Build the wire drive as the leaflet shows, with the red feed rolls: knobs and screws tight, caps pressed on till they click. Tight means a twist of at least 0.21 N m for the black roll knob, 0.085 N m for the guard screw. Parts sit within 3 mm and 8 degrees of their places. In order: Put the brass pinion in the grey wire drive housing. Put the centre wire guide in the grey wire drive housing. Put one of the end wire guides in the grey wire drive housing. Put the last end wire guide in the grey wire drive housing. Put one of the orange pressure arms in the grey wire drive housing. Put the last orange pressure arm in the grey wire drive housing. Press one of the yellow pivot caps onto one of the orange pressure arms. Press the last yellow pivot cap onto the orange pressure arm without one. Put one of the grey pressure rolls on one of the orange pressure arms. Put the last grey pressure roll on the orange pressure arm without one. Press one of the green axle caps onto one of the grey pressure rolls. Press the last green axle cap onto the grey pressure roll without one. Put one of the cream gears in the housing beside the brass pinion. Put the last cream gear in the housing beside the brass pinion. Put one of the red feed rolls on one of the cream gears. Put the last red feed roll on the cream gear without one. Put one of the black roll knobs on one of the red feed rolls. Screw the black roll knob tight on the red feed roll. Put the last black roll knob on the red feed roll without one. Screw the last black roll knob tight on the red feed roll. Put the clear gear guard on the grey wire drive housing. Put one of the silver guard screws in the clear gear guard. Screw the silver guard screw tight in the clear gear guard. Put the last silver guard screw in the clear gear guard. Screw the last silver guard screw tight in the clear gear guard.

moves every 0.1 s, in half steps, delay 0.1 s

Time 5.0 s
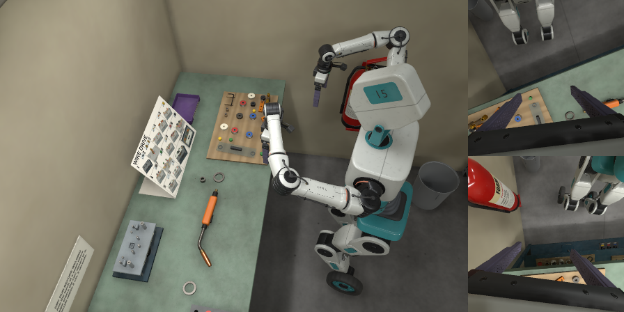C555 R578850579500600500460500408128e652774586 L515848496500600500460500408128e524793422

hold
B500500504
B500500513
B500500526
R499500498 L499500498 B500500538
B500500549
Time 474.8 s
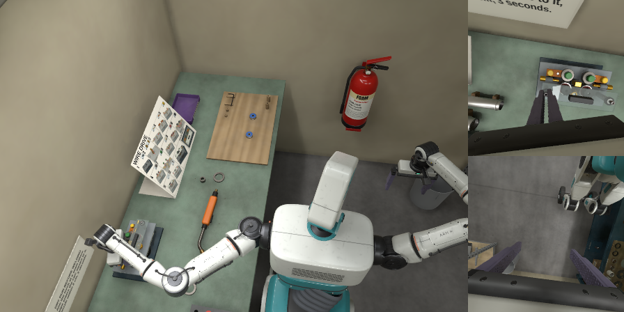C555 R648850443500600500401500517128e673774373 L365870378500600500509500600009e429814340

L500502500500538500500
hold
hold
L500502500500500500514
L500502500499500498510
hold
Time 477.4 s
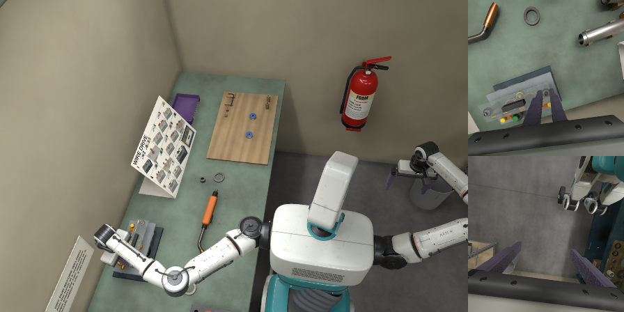C555 R648850444500600500401500517128e673774373 L365870378500600500487500401019e430812340

L500500500499384498500
L500500500500384500500
L500500500501386502500
L500500500500386500500
L500498500500384500500
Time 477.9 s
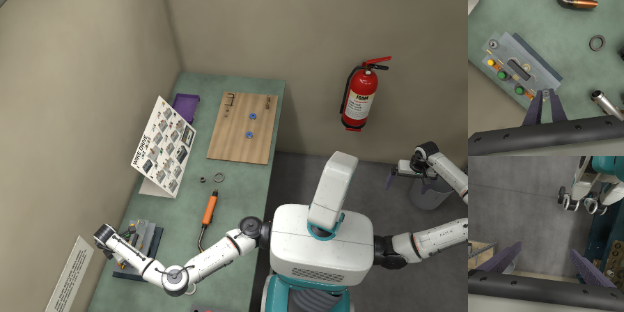C555 R648850443500600500401500517128e673774373 L365870378500600500583500444019e429811341

L500500500500392500500
L500500500500434500500
L500500500
hold
hold
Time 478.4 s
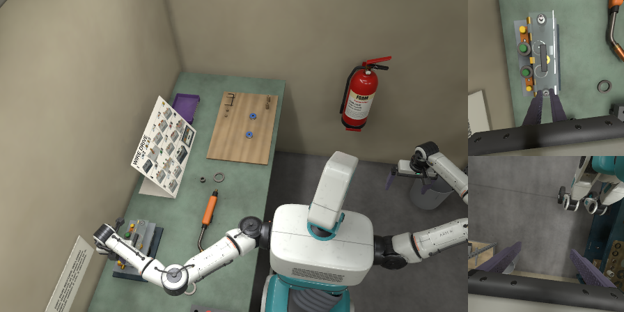C555 R648850444500600500401500517128e673774373 L365870378500600500600500493019e429810341

L500500500500500500482
hold
hold
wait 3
L500500500501528502500
L500500500501574502500
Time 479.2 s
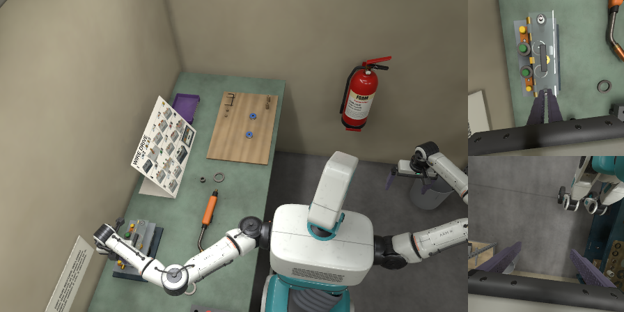C555 R648850444500600500401500517128e673774373 L365870378500600500599500490009e430810340

L500500500500604500500
L500500500500614500500
L500500500500616500500
L500500500500614500500
L500500500500614500500
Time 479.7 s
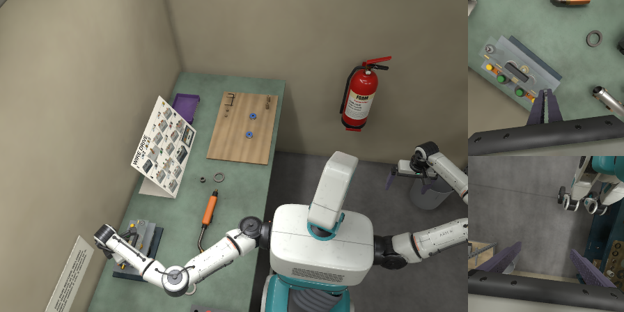C555 R648850444500600500401500517128e673774373 L365870378500600500534500406009e430811340

L500500500500616500500
L500500500500616500500
L498500501500614500500
L498500501500614500500
L498500501500616500500
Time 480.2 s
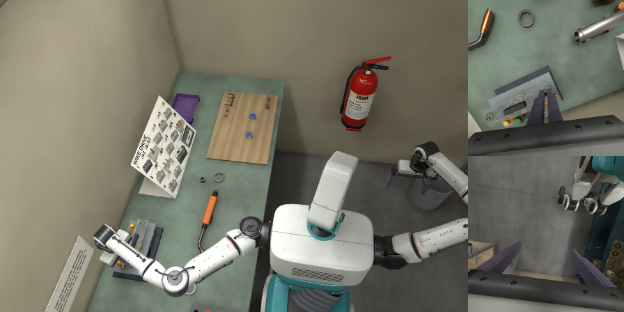C555 R648850444500600500401500517128e673774373 L365870378500600500439501421009e429812341

L500500500501616502500
L500500500501614502500
L500500500500614500500
L500500500500616500500
L501500502500616500500
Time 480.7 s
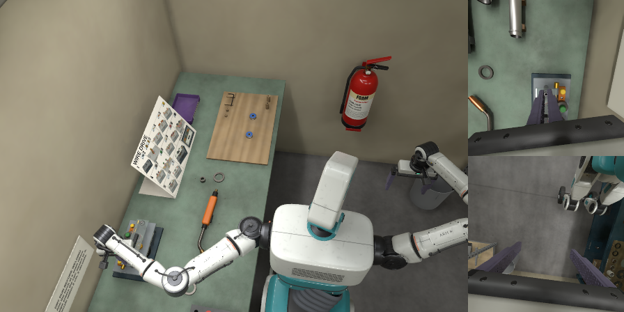C555 R648850444500600500401500517128e673774373 L365870378500600500405500531009e429813341

L501500502500614500500
L501500502500614500500
L501500502500616500500
L501500502500616500500
L500500500502616499500
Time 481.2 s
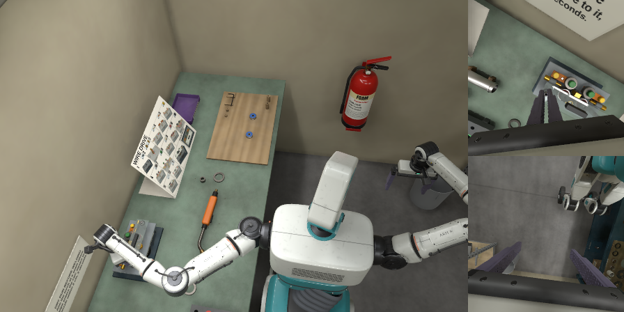C555 R648850443500600500401500517128e673774373 L365870378500600499474501597009e429814341

L500500500502590499500
L500500500500542500500
hold
hold
L498500501501500502515
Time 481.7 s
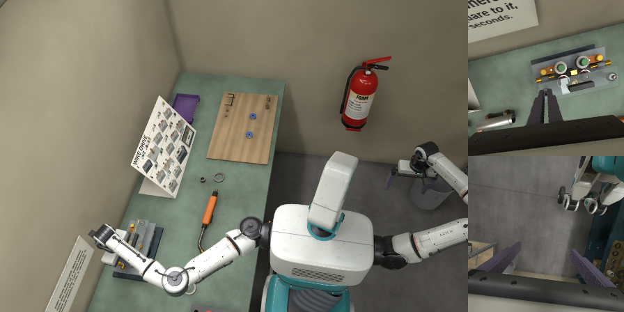C555 R648850444500600500401500517128e673774373 L365870378500600500526500597009e429814341

L498500501501500502509
L498500501500500500500
hold
hold
hold
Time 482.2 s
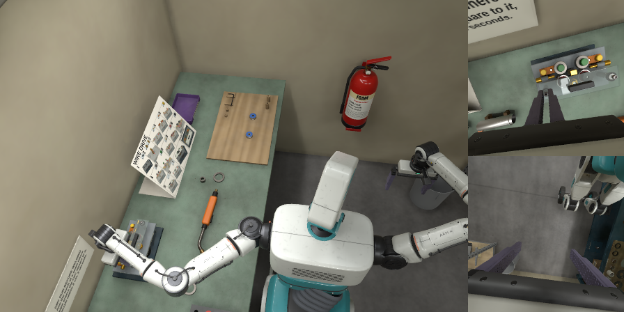C555 R648850444500600500401500517128e673774373 L365870378500600500526500597018e429814341

L502498499500492500500
L502490499500456500500
L500484500500416500500
L500488500500400500500
L500496500500398500500
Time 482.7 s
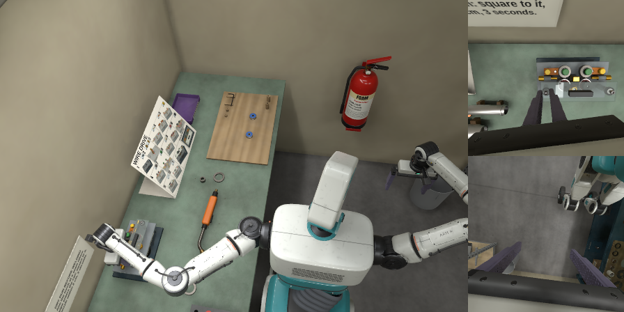C555 R648850444500600500401500517128e673774373 L365868378500600500482500598018e429813341

L500500500500396500500
L500500500500396500500
L500500500500396500500
L500500500500396500500
L500500500500398500500
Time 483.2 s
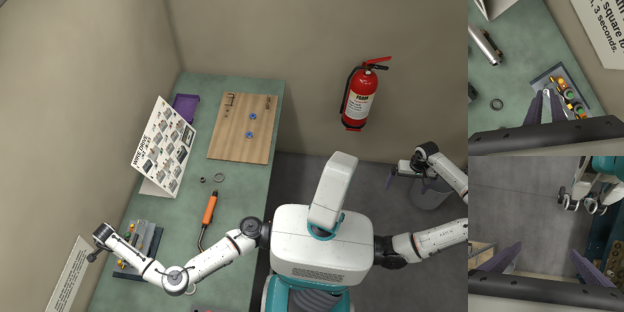C555 R648850444500600500401500517128e673774373 L365868378500600500408500538018e429812341

L500500500500404500500
L500500500500440500500
hold
hold
hold
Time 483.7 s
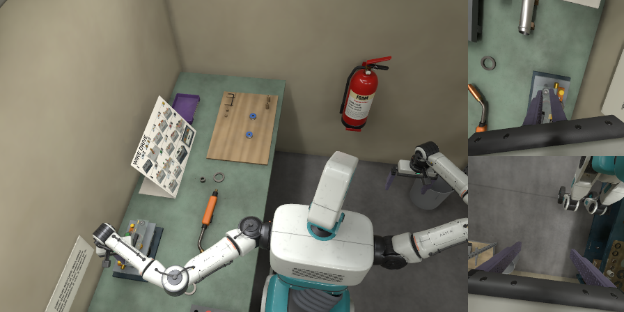C555 R648850444500600500401500517128e673774373 L365868378500600500401500483018e429812341

L500500500500500500482
hold
hold
hold
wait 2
L500506500
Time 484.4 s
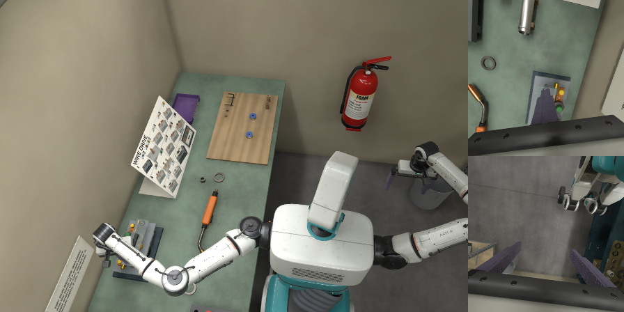C555 R648850444500600500401500517128e673774373 L365868378500600500401500483000e429812341

L500516500
L499524498
L499532498
L499540498
hold
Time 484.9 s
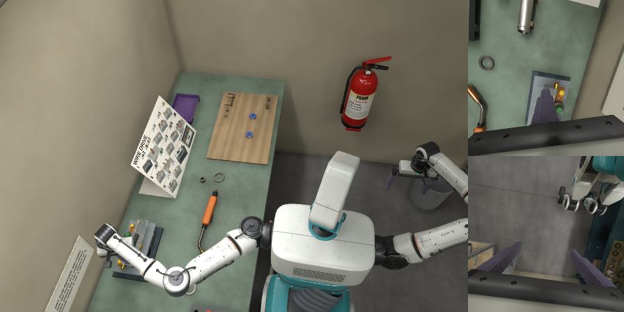C555 R649851443499600500401499517128e673774373 L365869378498600501401498483000e429813340

hold
hold
L501540497498518492500
L501540497497538490500
L501540497498566492500
L499540498500592496500
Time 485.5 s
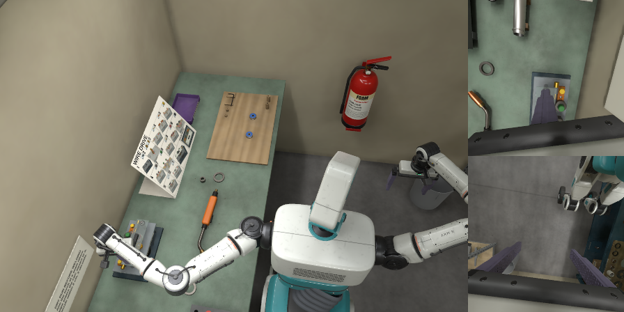C555 R649851443499600500401499517128e673774373 L365869378500600500400500503000e428813342

L499540498501604497500
L498540501500600496500
L498540501500562496500
hold
hold
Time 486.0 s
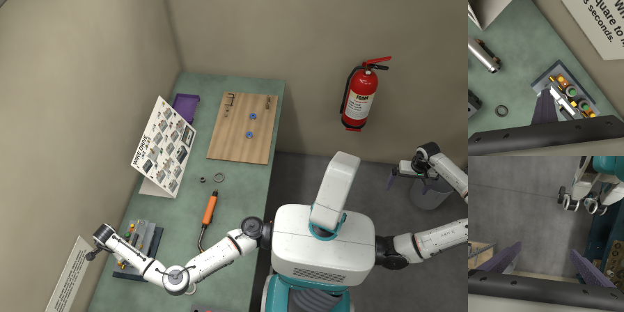C555 R649851443499600500401499517128e673774373 L365869377500600500428500570000e429813341

L497540504498502496500
L497540504498506496500
L495540504501518497500
L496540506501538497500
L496540506499568498500
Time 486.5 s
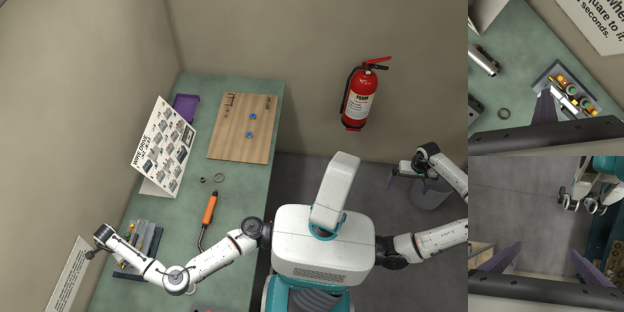C555 R649851443499600500401499517128e673774373 L365869377500600500439500579000e429813341

L496540506500594496500
L498542505500604496500
L498540505500598496500
L500542504500562496500
hold
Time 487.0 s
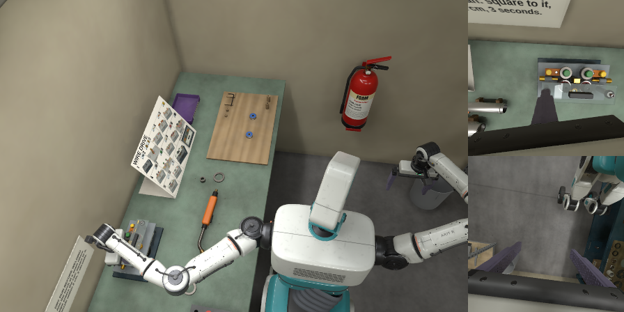C555 R649851443500600500401500517128e673774373 L365869378500600500511500599000e428813341

L502540504500506496500
hold
hold
L501528502499502498500
L501514502
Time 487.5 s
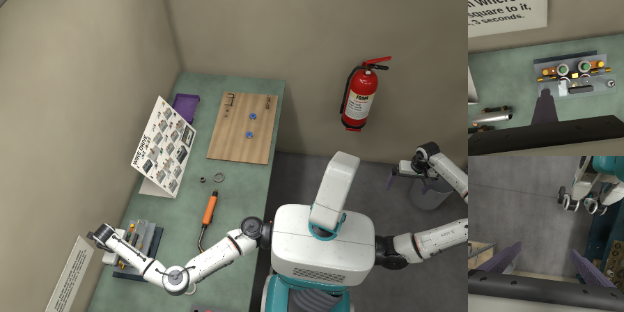C555 R649851443500600500401500517128e673774373 L365869378499600500515500599000e429813341

L501504502501500497500
L501494502
L501492502
hold
hold
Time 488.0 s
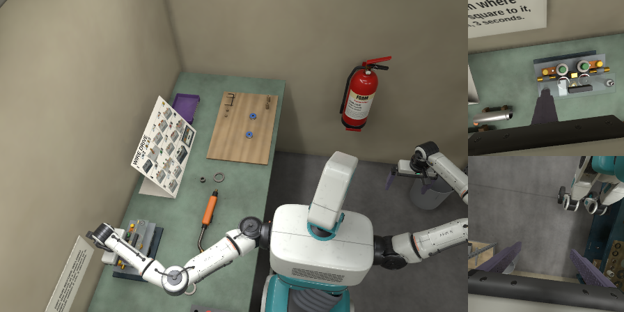C555 R648850444500600500401500517128e673774373 L365868378500600500516500599000e429813341

hold
hold
hold
L500502500
hold
hold
L500502500500500500530
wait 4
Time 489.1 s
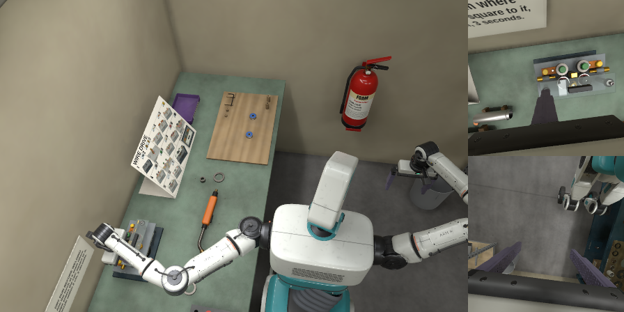C555 R648850444500600500401500517128e673774373 L365868378500600500516500599011e429813341

hold
hold
hold
L500500500500500500488
hold
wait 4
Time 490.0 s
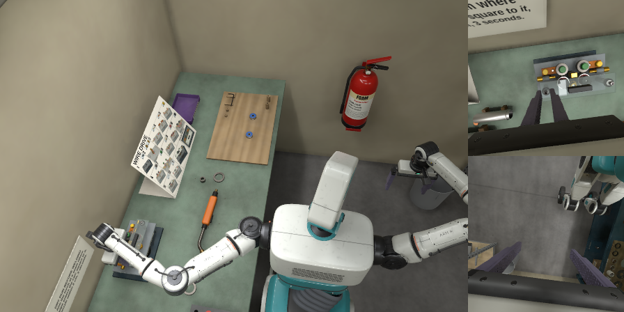C555 R648850444500600500401500517128e673774373 L365868378500600500516500599018e429813341

L500502500500476500500
L500502500500434500500
L500500500500406500500
L500500500500398500500
L500500500500398500500
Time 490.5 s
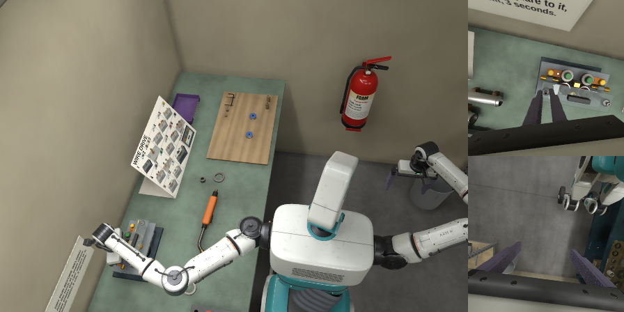C555 R648850444500600500401500517128e673774373 L365868378500600500454500589018e429812341

L500500500500398500500
L500500500500396500500
L502500499500396500500
L502500499499396498500
L500500500499396498500
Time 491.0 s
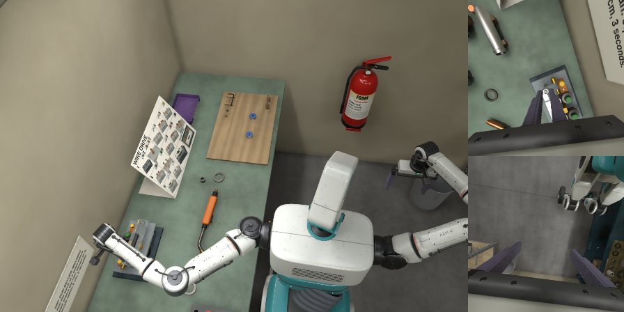C555 R648850444500600500401500517128e673774373 L365868378500600501402500519018e429812341

L498500501500422500500
L500500500500464500500
hold
hold
hold
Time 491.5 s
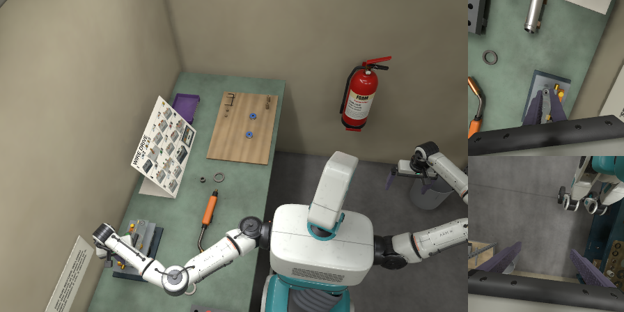C555 R648850444500600500401500517128e673774373 L365868378500600500404500473018e429811341

L500500500500500500482
hold
hold
hold
L500506500
L500516500
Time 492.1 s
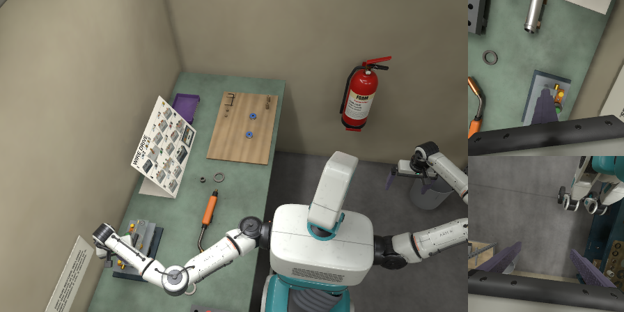C555 R648850444500600500401500517128e673774373 L365868378500600500404500473000e429812341

L500524500
L500536500
L500542500
hold
L500544500
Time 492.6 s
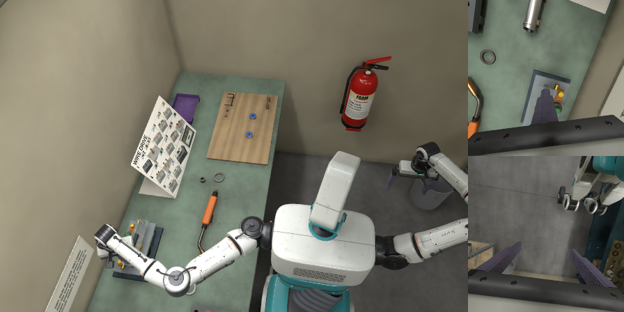C555 R649851443499600500401499517128e673774373 L365869378498600501404498473000e429812340

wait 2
L500544500498518492500
L502544499497538490500
L502544499496566493500
L500544500499594494500
L500544500500604496500
